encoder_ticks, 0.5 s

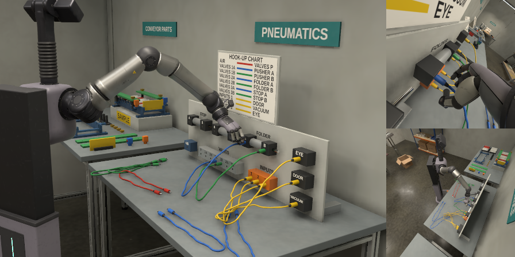R joints 145 34 -28 81 115 44 -53, 424 -599 1043, 26 -15 -95, -50 -87 0, 16, tips 13 20 90, 14 60 91, 5 36 60, -9 35 52. Torso joints 826. Base. Camera -1100 -1292 1488, 84 49 -23, 51 -86 1
3693,2438,1726,2973,3362,2550,1450,16,13,20,90,14,60,91,5,36,60,-9,35,52,826,0,0,2048

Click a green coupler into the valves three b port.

3770,2294,1698,3192,3356,2522,1605,16,14,19,91,14,60,91,5,36,62,-8,34,55,826,0,0,2048
